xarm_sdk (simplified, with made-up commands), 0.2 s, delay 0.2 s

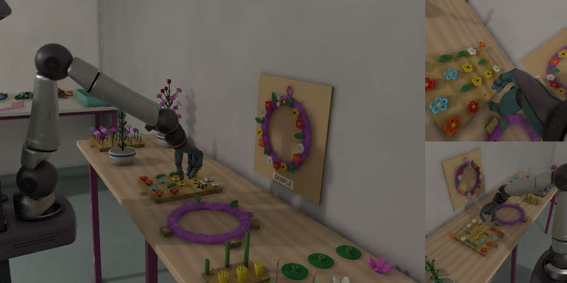R 515 -73 84, 0 0 -100, 93 36 0, 28, tips 15 25 125, 24 69 125, 7 69 125, -10 40 66, -21 39 60. Base. Camera -92 -1206 557, 51 82 -26, 85 -52 3
arm.set_servo_cartesian([515.0, -73.0, 84.3, -179.8, 0.1, 111.0])
arm.set_gripper_position(250)
arm.move_thumb(14.7, 25.3, 124.6)
arm.move_index(24.1, 68.7, 125.5)
arm.move_middle(6.6, 68.5, 125.3)
arm.move_ring(-10.1, 40.1, 66.0)
arm.move_little(-21.0, 39.1, 59.6)
base.move(0.0, 0.0, 0.0)

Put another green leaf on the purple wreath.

arm.set_servo_cartesian([507.1, 3.6, 83.9, -180.0, 0.0, 141.8])
arm.move_thumb(14.8, 25.8, 124.5)
arm.move_index(24.2, 69.3, 125.5)
arm.move_middle(6.6, 68.6, 125.2)
arm.move_ring(-10.2, 39.9, 66.0)
arm.move_little(-20.9, 39.0, 59.5)
base.move(-0.2, 0.1, 0.0)
